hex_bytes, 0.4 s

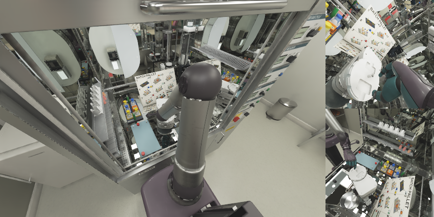R 35 618 554, 25 93 26, -3 -26 97, 27, tips 15 18 125, 15 76 126, 6 44 74, -10 40 66, -21 39 59. Base. Camera 785, 0 72 70, 100 0 0

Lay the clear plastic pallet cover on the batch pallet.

5D27B487891F83AB7AB73800800800800800800800800800800800800800800800800800800
